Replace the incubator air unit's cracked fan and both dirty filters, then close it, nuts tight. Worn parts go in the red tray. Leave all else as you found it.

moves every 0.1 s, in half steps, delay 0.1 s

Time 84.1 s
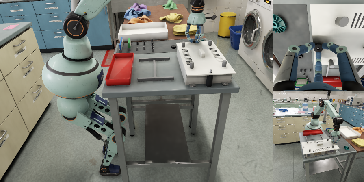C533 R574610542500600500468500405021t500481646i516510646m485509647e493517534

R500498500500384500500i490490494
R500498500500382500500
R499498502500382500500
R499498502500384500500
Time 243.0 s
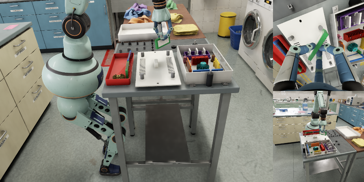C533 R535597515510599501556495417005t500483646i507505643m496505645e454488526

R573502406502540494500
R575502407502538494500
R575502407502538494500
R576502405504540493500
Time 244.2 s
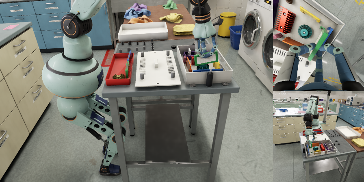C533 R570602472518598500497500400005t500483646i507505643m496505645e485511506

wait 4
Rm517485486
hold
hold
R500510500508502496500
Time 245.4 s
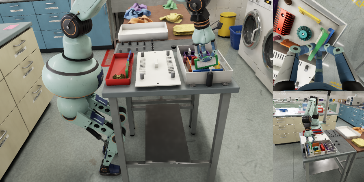C533 R571607471522597505496506400005t500483646i507505643m496505645e485512504

R499516502
R499512502501500503500
R500508500500500506500
R501506498499500508500
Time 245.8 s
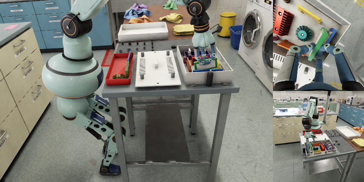C533 R571610471519598505496506400005t500483646i507505643m496505645e487514503

R502504501501500509500
R504506501501500511500
R504506499501500511500
R504506499501500511500
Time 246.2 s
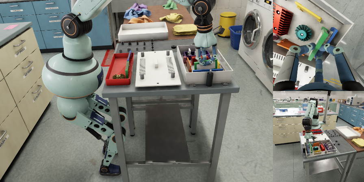C533 R571611472512599506496506400005t500483646i507505643m496505645e490518502

R504506499501500509500
R504506499501500509500
R504508499501500509500
R504510501500500506500
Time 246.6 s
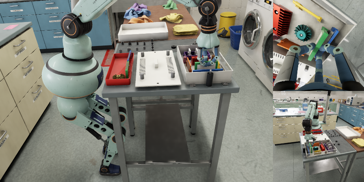C533 R572612471505600506495507400005t500483646i507505643m496505645e493523501

R504514501
R502516501
R500518500t500520489m516484486
hold
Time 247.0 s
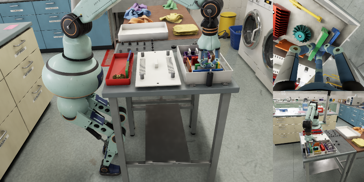C533 R572615471504600506495506400005t500483646i507505643m496505645e494525501

R501506503
hold
hold
hold
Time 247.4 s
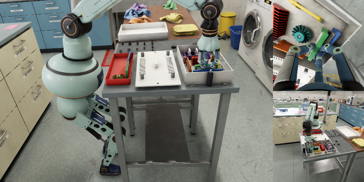C533 R572615471504600506495506400005t500483646i507505643m496505645e494525501

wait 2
Rt500510495i491494495m508491494
Rt500500499i499500500m501500500
Rt500498500i502501500m498501500
Rt500496500i504502500m497502500
Rt500496500m496502500
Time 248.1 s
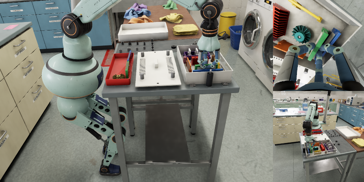C533 R572616472504600506495506400011t500480646i509507644m494507646e495525501

Rt500497500i503501500m497501500
Rt500501500
Rt500503500
hold
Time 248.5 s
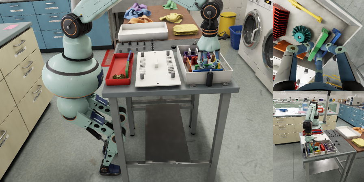C533 R572616472504600506495506400015t500479646i511508644m491508646e495525501

Rt500501500i503501501m493503500
Ri504502501m492503500
hold
Ri502501501
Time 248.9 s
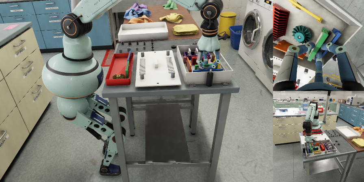C533 R572616472504600506495506400020t500480646i514509644m486510646e495525501

hold
hold
R500488500
R500476500
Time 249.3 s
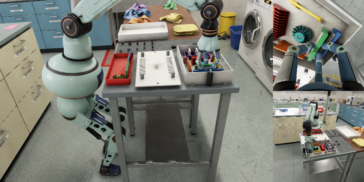C533 R572615472504600506495506400023t500480646i515510645m483511646e494525501

R499472502
R500474506497500501500i501500500
R503484518492500506500i502500501m499500501
R503500524489500507500t500499500i502501501
